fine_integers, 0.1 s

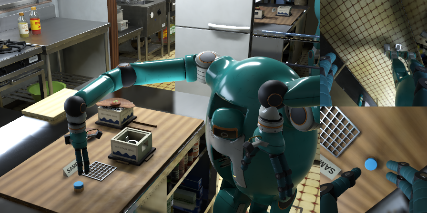R 564 -256 114, -1 1 -100, 19 98 0, 44, tips 0 -31 146, 12 30 147, -12 30 147. L 281 338 295, 0 0 -100, 0 -100 0, 126, tips 0 75 145, 12 -74 147, -12 -74 147. Base. Camera 984 972 896, -48 -78 -40, -85 52 -1
56406,-25574,11354,-3023,-31167,-86,4406,0,-3095,14589,1151,3046,14678,-1152,2996,14665,28102,33798,29462,-31411,-2,-3,12610,0,7515,14544,1152,-7410,14652,-1151,-7410,14652,0,0,0

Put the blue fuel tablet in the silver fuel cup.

57564,-26362,9754,-3125,-31233,62,4382,0,-3074,14588,1151,3039,14686,-1151,3035,14676,28074,33803,29467,-31417,-1,-1,12610,0,7516,14544,1151,-7410,14652,-1152,-7410,14652,-12,-10,0
